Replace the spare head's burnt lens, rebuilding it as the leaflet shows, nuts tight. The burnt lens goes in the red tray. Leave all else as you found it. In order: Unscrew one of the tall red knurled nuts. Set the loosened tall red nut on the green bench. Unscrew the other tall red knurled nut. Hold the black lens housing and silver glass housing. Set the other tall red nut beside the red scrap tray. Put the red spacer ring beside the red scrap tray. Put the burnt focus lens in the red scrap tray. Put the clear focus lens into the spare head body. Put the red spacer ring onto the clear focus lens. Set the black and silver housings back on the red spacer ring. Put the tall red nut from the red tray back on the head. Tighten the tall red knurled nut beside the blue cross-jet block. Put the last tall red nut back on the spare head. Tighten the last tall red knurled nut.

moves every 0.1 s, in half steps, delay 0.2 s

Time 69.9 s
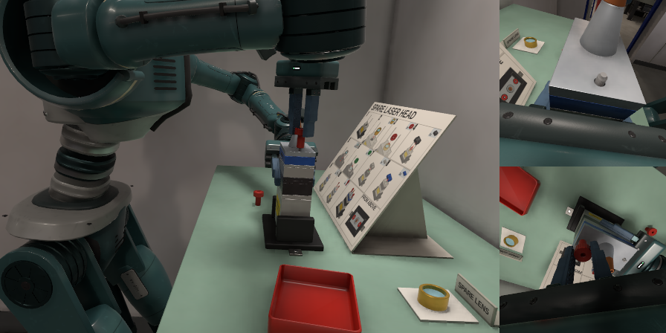C514 R525525420500600500429500571024e516485348 L524549428499534406400500501056e496507545

R498494501
R498496501500496500500
R500498500
hold
hold
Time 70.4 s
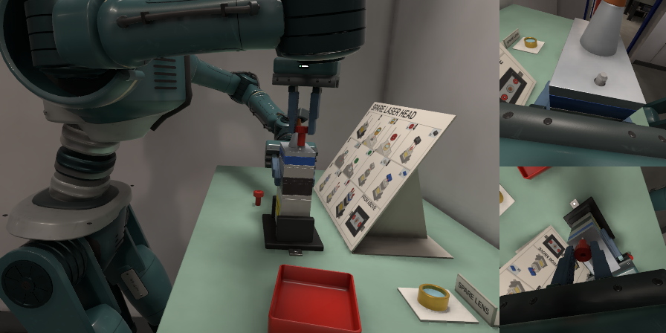C514 R525525420500600500407500536024e516485348 L524549428499533406400500501056e496507545

R500488500
R497476495500502500500
R481472476500510500500
R461476453500522500500e475472450
R445486432500532500500e460466426
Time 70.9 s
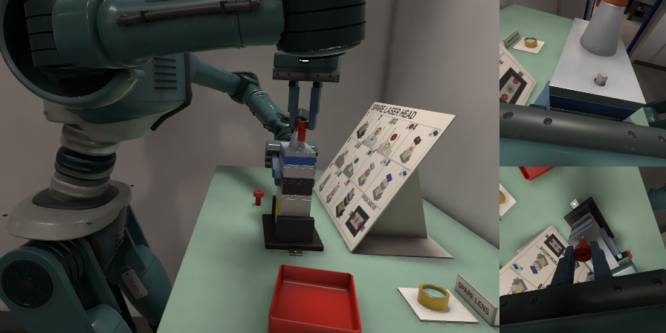C514 R525522420500600500407500537024e516484348 L524549428499533406400500501056e496507545

R437494420500536500500e451478417 L500498500
R436504419501538502500e447496417 L500488500
R438510422501538502500 L500472500
R446524434499538503500 L500448500
R455538445498538501500 L500430500
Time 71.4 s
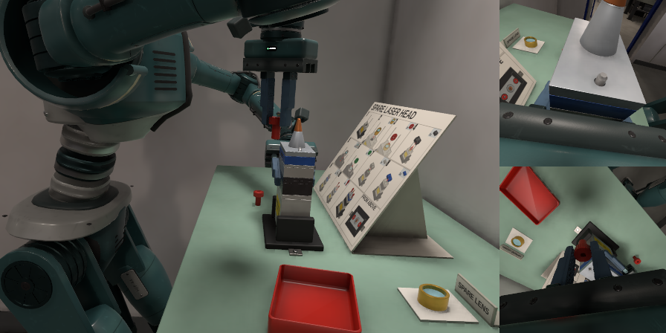C514 R510520401500600500422500562024e506479330 L524549428499534406400499500056e496507545

R468556461498538501500 L501420502
R478572471500538500500 L501422502e499442507
R487588484500538500500 L500426500
R494600494500538500500 L500432500
R499606498500538500500 L501442502
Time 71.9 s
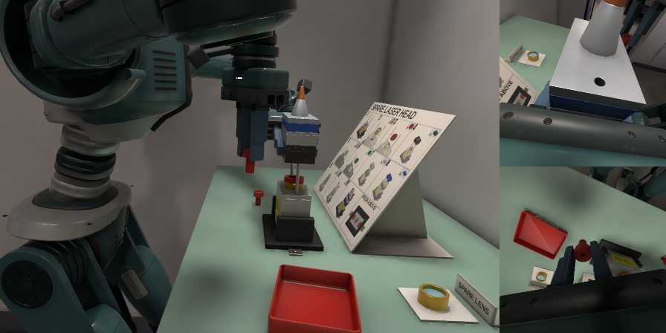C514 R501533390500600500447500585024e495485317 L524532428499534406400499501056e497495546

R499604498502538499500 L501458502
R499602498502538499500 L498476501
R500596500500534500500 L498488501
R501578502499524498500
R500558500501516497500
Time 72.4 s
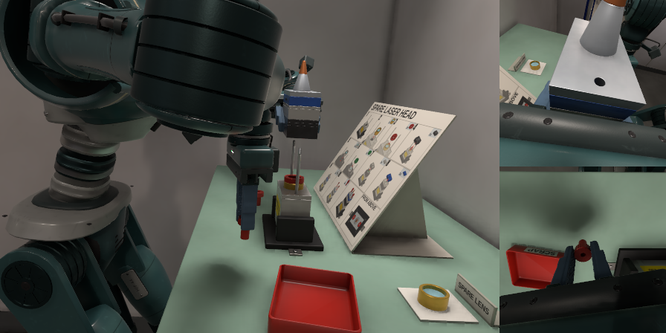C514 R500560389499600500479500598024e493499315 L524522428499534406400499501056e496487547

R499542498 L500494500497500499500
R499530498
R500516500500500500500
hold
hold
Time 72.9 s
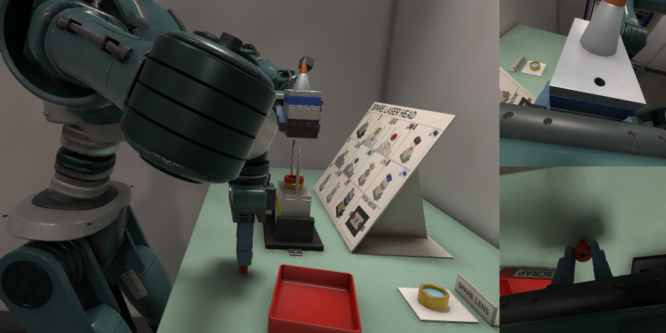C514 R500572389501600500489500599024e491507316 L524522428499534406400500501056e496487547

R500508500501500502532 L499496510
L494496523
R498504501500500500500 L491494546
L486492567
L481494583
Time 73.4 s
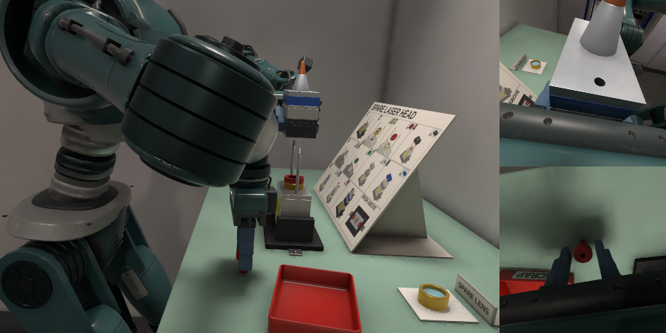C514 R500574389500600500489500599041e491507316 L524522431499534406400499500056e494488549

R500496500 L481496592
R500486500 L479496593
R500472500500502500500 L480494595e413502537
R500448500500508500500 L478494594
R500430500499516498500 L479496593
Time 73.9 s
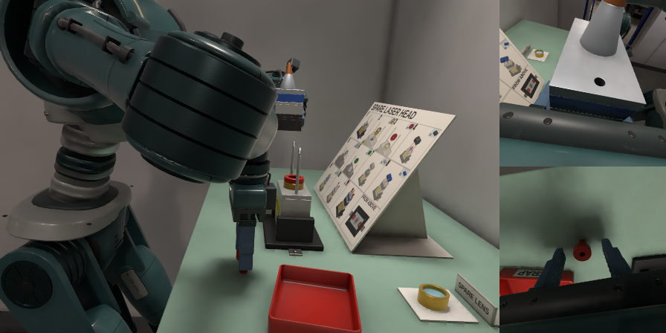C514 R500571390500600500489500599056e492507316 L520522453500533406400500500056e474491561

R498426501499526498500 L480498586
R500432500499534498500 L483494575
R499436498499538498500 L488494554501500502500
R499438498498540496500 L490494533
R500438500498540496500 L496496514
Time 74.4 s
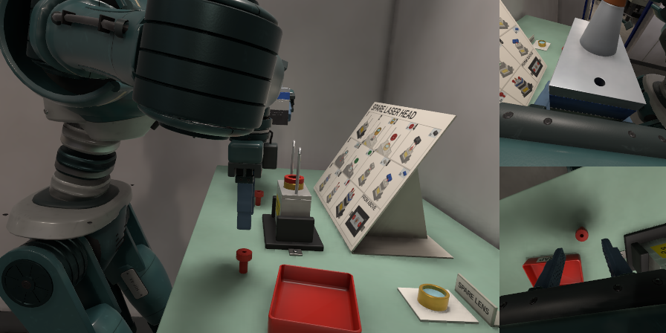C514 R501554390502600499510501599056e493500315 L515522475500533406400500500056e454491566

R501440502501540497500
R503444505501538497500
R505446509498538496500e517464516 Le500502500
R508450514498538496500e523462522
R510456519499540498500 L498494501
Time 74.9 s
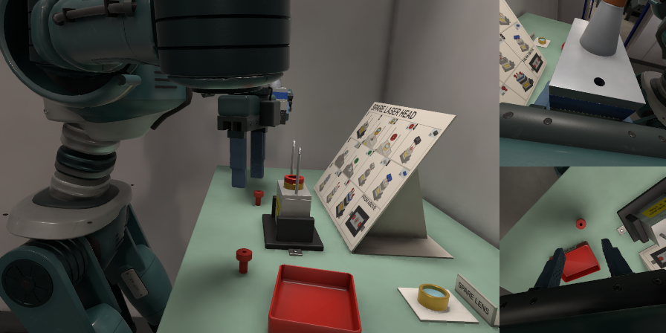C514 R501539390504600498544500590056e495492317 L515522478499534406400499500056e451491567

R514462526499540498500
R517468532497538499500
R521476539496538497500
R525482546498538496500
R529488555498538496500
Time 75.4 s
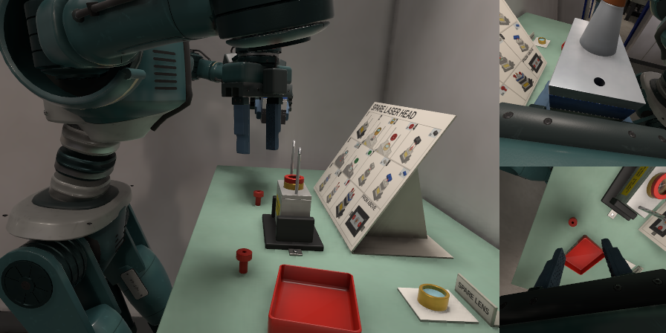C514 R505529397504600494573501569056e502484325 L515522478499534406400499500056e451492567

R532494560499540498500e533468566
R537498564497540499500e529456571
R538498566496538497500e527466567
R536498567498538496500e526482574
R535502565499538498500e523492572
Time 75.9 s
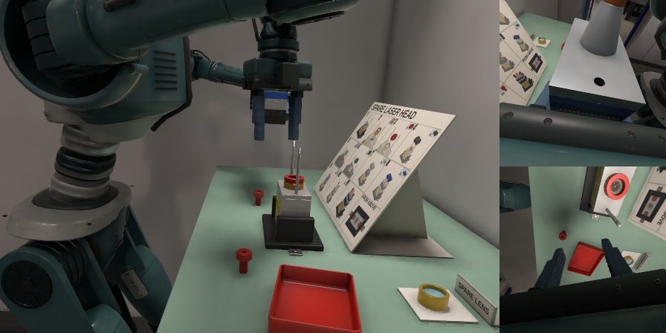C514 R514527412503599489592502539056e512477341 L515522478499534406400499500056e451492567

R538510566499540498500
R536524562498536496500
R526550548499528498500
R516570530499516498500
R507564510
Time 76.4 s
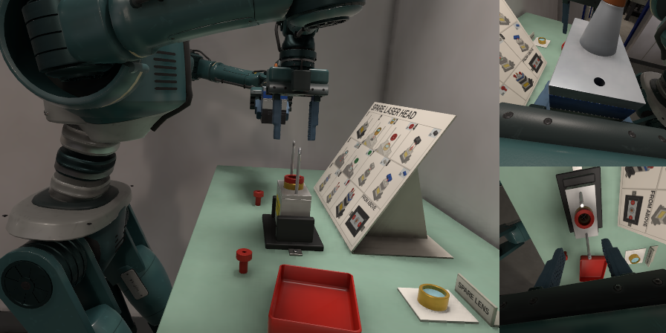C514 R523530429500599486600500506056e518475360 L515522478499534406400499500056e451492567

R501542502502502499500
R497518499
hold
R500500500
hold
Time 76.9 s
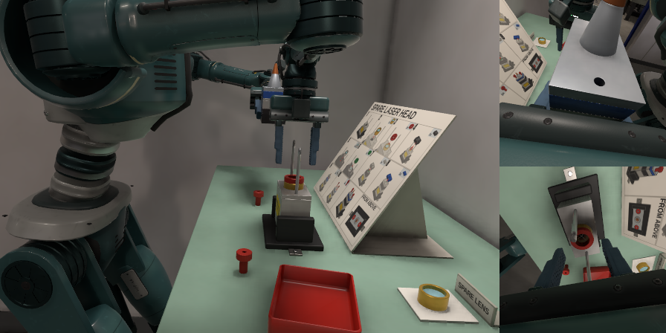C514 R524541431500599486600500501056e520481365 L515522478499534406400499500056e451492567

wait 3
R497498499 L497494499
hold
hold
R499500498
hold
R499504498500500500497
R499510498
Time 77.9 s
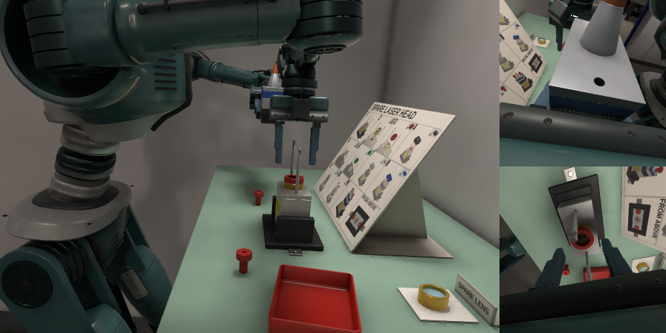C514 R524541431500599486600500501056e520481364 L514522478499534406400499500056e451492567

R498522496
R500534496
R500536496
R501528497
R499516498
